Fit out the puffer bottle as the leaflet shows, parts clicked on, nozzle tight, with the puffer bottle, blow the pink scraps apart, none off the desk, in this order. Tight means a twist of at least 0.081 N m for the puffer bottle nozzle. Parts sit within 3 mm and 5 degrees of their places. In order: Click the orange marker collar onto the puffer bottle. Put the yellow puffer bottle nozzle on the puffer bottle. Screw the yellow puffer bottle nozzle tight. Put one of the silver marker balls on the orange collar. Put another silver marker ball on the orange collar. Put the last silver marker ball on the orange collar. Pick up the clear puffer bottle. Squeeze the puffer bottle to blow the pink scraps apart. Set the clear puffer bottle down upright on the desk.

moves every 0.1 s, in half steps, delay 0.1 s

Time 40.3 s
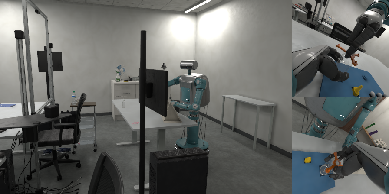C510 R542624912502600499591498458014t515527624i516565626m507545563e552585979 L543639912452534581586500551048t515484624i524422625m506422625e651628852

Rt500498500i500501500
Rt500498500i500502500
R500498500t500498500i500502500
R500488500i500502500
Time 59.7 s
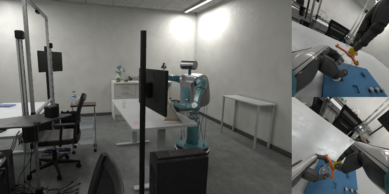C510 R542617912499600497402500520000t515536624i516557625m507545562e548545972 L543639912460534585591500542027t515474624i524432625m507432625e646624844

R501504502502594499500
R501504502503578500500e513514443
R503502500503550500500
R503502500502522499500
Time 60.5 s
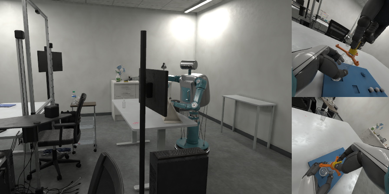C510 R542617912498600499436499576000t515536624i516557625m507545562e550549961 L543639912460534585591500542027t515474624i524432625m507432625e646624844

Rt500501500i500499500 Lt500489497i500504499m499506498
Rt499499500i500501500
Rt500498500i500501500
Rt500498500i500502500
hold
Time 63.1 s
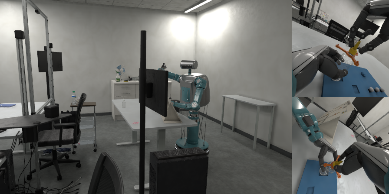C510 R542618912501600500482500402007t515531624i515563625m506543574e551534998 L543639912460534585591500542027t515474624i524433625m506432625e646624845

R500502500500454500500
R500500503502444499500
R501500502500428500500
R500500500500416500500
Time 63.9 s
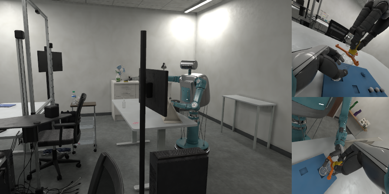C510 R543618912501600500578499437007t515531624i515563625m506543574e546557986 L543639912460534585591500542027t515474624i524433625m506432625e646625845

R500502500501394502500e505506392
R500502500501394502500
R500500500501394502500
R500502500503396503500e521494415
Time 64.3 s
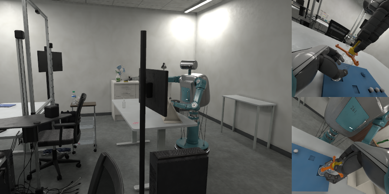C510 R543618912502600499600498508007t515531624i515563625m506543574e548559966 L543639912460534585591500542027t515474624i524433625m506432625e646624845

R497500500501410504500
R497500500501430504500
R498500501501460502500
R498500501501484502500
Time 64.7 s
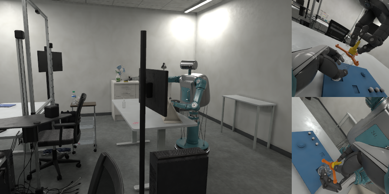C510 R543618912501600500579499562007t515531624i515563625m506543574e551557957 L543639912460534585591500542027t515474624i524433625m506432625e646624845

hold
hold
hold
Rt500504500i500496500
hold
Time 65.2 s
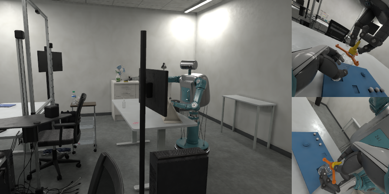C510 R543618912501600500576499564007t515531624i515563625m506543574e551557957 L543639912460534585591500542027t515474624i524433625m506432625e646624845

Rt500504500i500496500
Rt500499500i500495500
hold
Ri501495500
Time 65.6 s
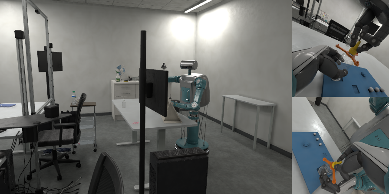C510 R543618912500600500577500564003t515533624i516557626m506543574e551557956 L543639912460534585591500542027t515474624i524433625m506432625e646624845

hold
Rt501505499i501496499
Rt501509498i501494497m500500498
Rt501512497i501491496m500500497
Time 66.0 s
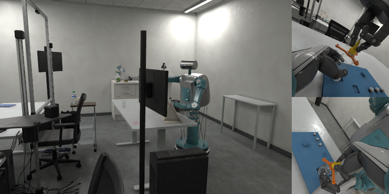C510 R543618912500600500577500564002t515532624i516555626m506543574e551557957 L543639912460534585591500542027t515474624i524432625m506432625e646624845

Rm500500497
Ri502490497m500500497
Rm500500497
Rm500500497
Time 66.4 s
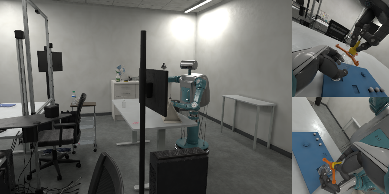C510 R543618912500600500577500564000t515534624i517555626m506544569e551557957 L543639912460534585591500542027t515474624i524432625m506432625e646624845

R500502500500518500500
R500502500500544500500i501490496m500500497e492502522
R499502498500572500500
R500502497500592500500m500500497e483500561
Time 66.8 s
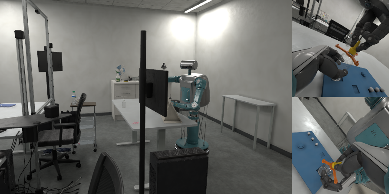C510 R543618912500600500592500540000t514534624i516554625m506544566e549558961 L543639912460534585591500542027t515474624i524432625m506432625e646624845

R500502500500602500500i501492497m500500497
R500502500500606500500t503510497i502491497m500501498
R499502498499606498500e489496600
R499502498499606498500m500501499
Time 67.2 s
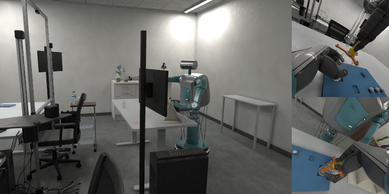C510 R543618912500600501594500467000t514534624i517554625m507544563e546557979 L543639912460534585591500542027t515474624i524433625m506432625e646624845

R497502500498606501500
R497502500498606501500e509474593
R498502501497602500500
R498502501499594498500
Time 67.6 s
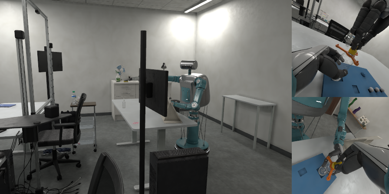C510 R542618912500600501546501411001t514534624i517555626m507545563e548552997 L543639912460534585591500542027t515474624i524432625m506432625e646624845

R500502500500584500500e513434525
R499502498498570501500e513420500
R500502500498556501500
R500502503500550500500t504510497e510446481
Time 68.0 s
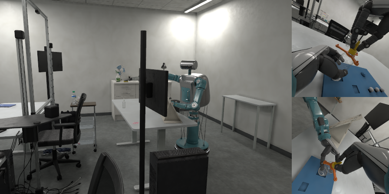C510 R542618912500600500495500400001t514534624i517555626m507545563e551538999 L543639912460534585591500542027t515474624i524432625m506432625e646625845

R501502502502550499500t504507498i500494497e502488499
R503504500502560499500t504506499i500495498m500500501e494540518
R498504501500572500500t504507498i500494498e488564517
R496502501498584501500t504508498i501492498
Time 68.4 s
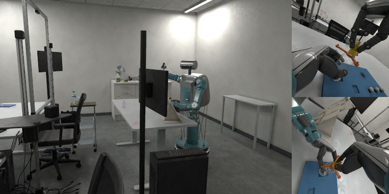C510 R543618912501600501455501411001t515534624i516556625m507545563e550542999 L543639912460534585591500542027t515474624i524433625m506432625e646624845

R496502501500594500500t504509497i501490497
R497502500500602500500m500500499
R498502501501608502500t503510497e487512412
R498502501501608502500
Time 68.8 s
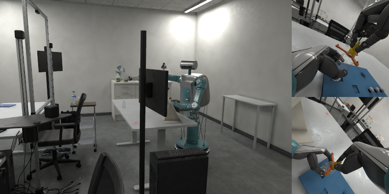C510 R542618912501600500408501462001t516534624i516555626m507545563e547547990 L543639912460534585591500542027t515474624i524433625m506432625e646625845

R501502502503608500500e498504400
R501502502502608499500e505506402
R501502502503608500500e510510409
R503502503503602500500e515502418
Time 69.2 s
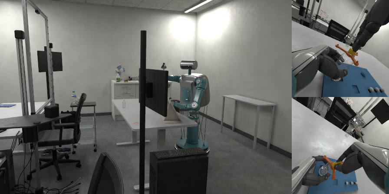C510 R542618912500600499407501537001t516534624i516555626m507545563e548548970 L543639912460534585591500542027t515474624i524433625m506432625e646624845

R504502502503588500500
R503502500502568499500e510510458
R500502500502538499500
hold
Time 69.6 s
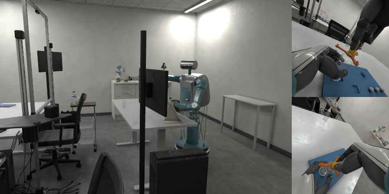C510 R542618912500600500435500576001t516534624i516555626m507545563e550549961 L543639912460534585591500542027t515474624i524433625m506432625e646625845

Rt502507498i501493497
Rt502504499i500496498m500500501
Rm500499502
Rm500499503
Rt502504499i500497499
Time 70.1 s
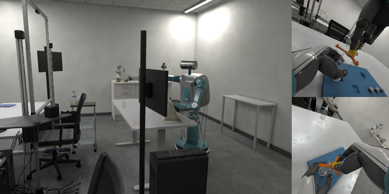C510 R542618912500600500436500577001t516534624i516555625m507544564e550549961 L543639912460534585591500542027t515474624i524433625m506432625e646625845

Rt501497501i500507502m500498506
Rt501484503i500523504m499501527
Rt499469502i503535502m497529552
R500500500t499463498i506535498m499559550 Lt502489497i499505499m500505499
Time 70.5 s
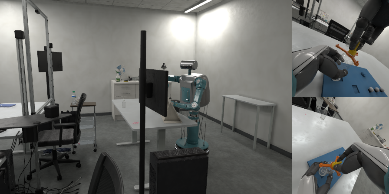C510 R542618912500600500436500577018t516524626i516571629m506542585e550550961 L543639912460534585591500542027t515474624i524433625m506432625e646625845

Rt500473497m501552529
Rt500484497i505516496m502530506
R500500500t500491498m501515500
hold
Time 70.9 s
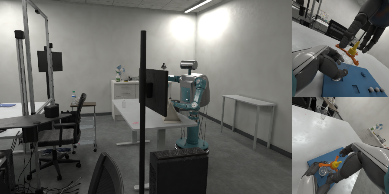C510 R542618912500600500436500577094t515491624i523602625m506598626e550549961 L543639912460534585591500542027t516474624i524432625m507431625e646625845

hold
hold
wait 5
Lt500490498
hold
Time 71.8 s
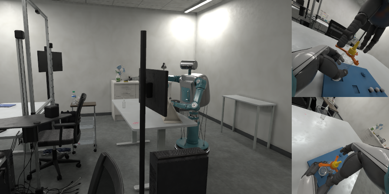C510 R542618912500600500436500577096t515488623i524605624m506606626e550549961 L543639912460534585591500542027t516474624i524432625m507431625e646625845

hold
hold
hold
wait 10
R500500500500472500500t500506501i500496501m500499499
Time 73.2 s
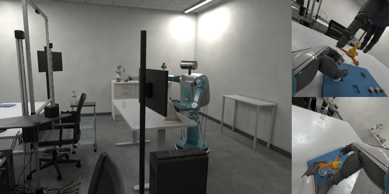C510 R542618912500600500436500577096t515488623i524605624m506606626e550549961 L543639912460534585591500542027t516474624i524432625m507431625e646625845

R500500500500440500500t500512501i500488501m500493499
R498500501500412500500t500515501i500484501m500488500e491472552
R497500500499396498500t500513500i500487500m500487500
R500500500499388498500t500513500i500488500m501487500e491474587
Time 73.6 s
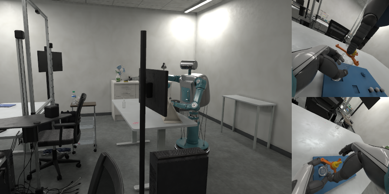C510 R542618912500600500404500529074t516504624i524589625m506594625e548545971 L543639912460534585591500542027t516474624i524432625m507431625e646624845

R500500500500388500500t500514500i500488500m501488500
R500500500500388500500t500515500i500488500m500488500e500486601
R500500500499388498500t500512500i500488500m500488500
R500500500499390498500t500508500i500495500m500488500e511492592
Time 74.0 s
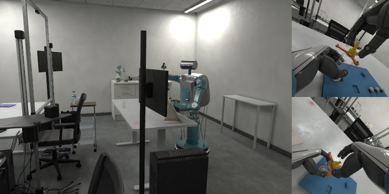C510 R542619912500600501413501450042t515520624i524574625m506579625e548542991 L543639912460534585591500542027t516474624i524432625m507431625e646625844

R500498500499394498500t500502500i500495500m500494500
R497498500499414498500t500502500m500495500e514474535
R497498500496438498500i500498500m500499500e510464510
R497500500499452498500t500506499i500497500m500497500
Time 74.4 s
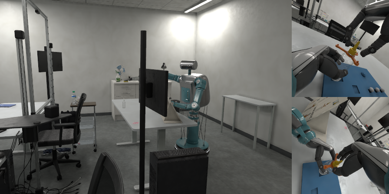C510 R542618912500600501459501409032t515524624i524570625m507571625e551537999 L543639912460534585591500542027t516474624i524432625m507432625e646624845

R497502500499454498500t499500500i500499500m499500500
R496500498500454500500t500499500m500499500e501498494
R496498498498452501500i500501500e493538516
R500500500500448500500t500499500e488572526
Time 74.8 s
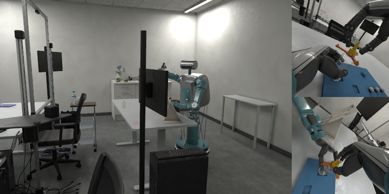C510 R542618912500600500492500400030t515525624i524569625m506570625e551537999 L543639912460534585591500542027t516474624i524432625m507431625e646625845

R501500502500446500500
R501500502500446500500
R500502500500432500500
R499502498500412500500
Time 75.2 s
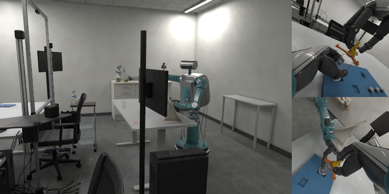C510 R542618912500600501533501406031t515524624i524569625m507570625e549550999 L543639912460534585591500542027t516474624i524433625m507431625e646624845

R499502498500396500500e486542429
R502500499500390500500
R502500499500388500500e494516391
R500500500500386500500
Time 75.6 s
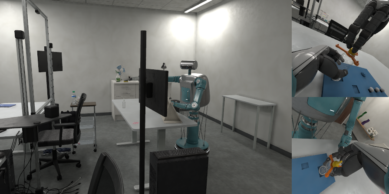C510 R542618912501600500589499455031t515524624i524569625m507570625e546558983 L543639912460534585591500542027t516474624i524433625m507432625e646625845

R499500498501386502500
R499502498501386502500e518500390
R499500498503396503500
R497500500503412503500
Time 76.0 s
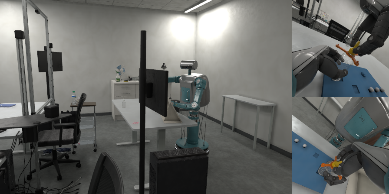C510 R542618912502600499595499533031t515524624i524569625m507570625e549558962 L543639912460534585591500542027t516474624i524433625m507432625e646625845

R497504500503442503500
R497510500500474503500
R498512501
R498514501501500502500
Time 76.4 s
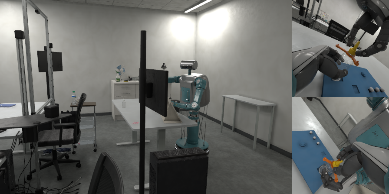C510 R542620912501600499583499556031t515524624i524569625m507570625e551559957 L543639912460534585591500542027t516474624i524433625m507432625e646625845

R498510501501500502500
hold
hold
hold
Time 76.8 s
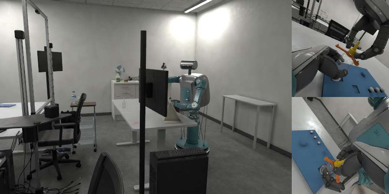C510 R542621912500600500583500556031t515524624i524569625m507570625e551560957 L543639912460534585591500542027t516474624i524433625m507432625e646625845

hold
Rt500505500i500495500m500496500
hold
Ri500495500m500495500
Rt500504500i500495500m500495500
Rt500504500i500495500m500495500
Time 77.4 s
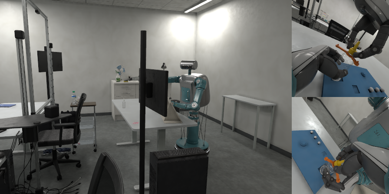C510 R542621912500600500583500556021t515529624i524564625m507565625e551560957 L543639912460534585591500542027t516474624i524433625m507432625e646625845

Rt500504500i500495500m500495500
Rt500501500i500499500m500499500
Rt500508498i499497499m500497499
Rt501515495i499494497m499494497
Rt502518494i498491497m499492496
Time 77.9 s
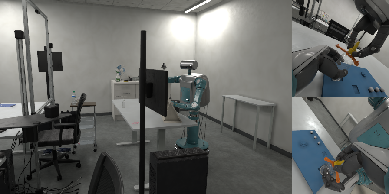C510 R542621912500600500583500556015t515532624i524560625m506562625e551560957 L543639912460534585591500542027t516474624i524433625m507432625e646625845

hold
Rt502517494i498490497m500491496
hold
hold
R502500499500518500500e498494507
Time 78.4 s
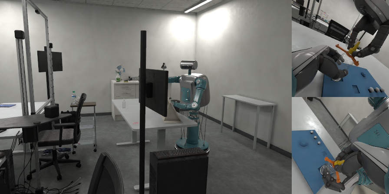C510 R542621912500600500583500556014t515532624i524560625m506561625e551560957 L543639912460534585591500542027t516474624i524433625m507432625e646625845

R500500497500546500500
R498500501500574500500
R498502501500594500500e480504573
R500502500500604500500
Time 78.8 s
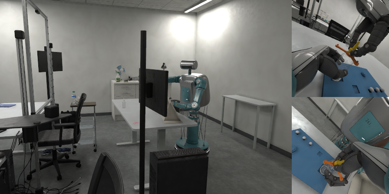C510 R542621912500600501599500512014t515532624i524560625m506561625e548560966 L543639912460534585591500542027t516474624i524433625m507432625e646624845

R500500500500608500500e484496601
R500500500499608498500 Lt499489498m499506498
R498500501497608500500e499484607
R498502501498608501500 L500502500
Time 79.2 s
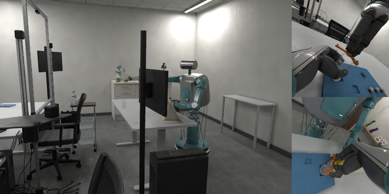C510 R542621912500600501579501439014t515532624i524560625m506561625e546558987 L543639912460534585591500542027t515474624i524433625m506432625e646624844

R497502500498610501500e511464586
R499500498497598500500
R500500500497578500500e511448535
R500502500500564500500e509430505
